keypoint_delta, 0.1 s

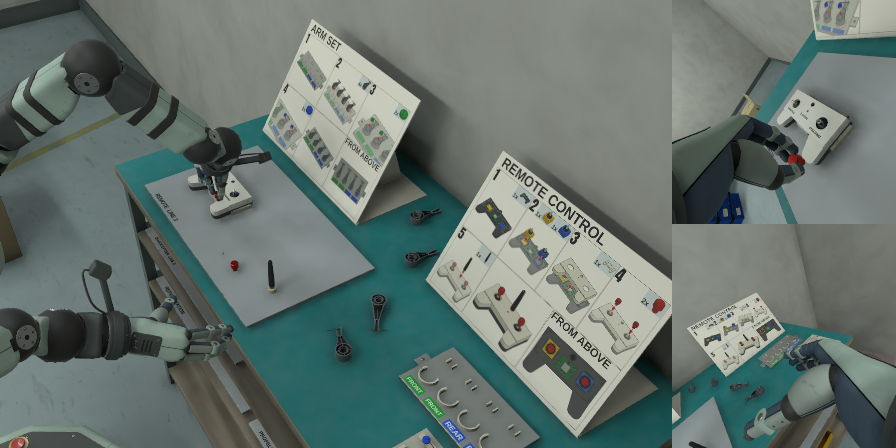R -197 836 748, 42 40 81, 85 13 -51, 81, tips 13 -10 103, 18 89 104, 3 90 105, -11 90 102. L -244 1007 1247, -1 100 -2, 48 -1 -88, 10, tips 13 -26 105, 20 -49 106, 5 -49 105, -8 -35 51. Base. Camera 1099, 0 66 75, 100 0 0

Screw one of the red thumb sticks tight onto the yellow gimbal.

R500500500500500500500500500 L494500532501501515499500487t501494499i499504499m499503499r500500500 B500500500
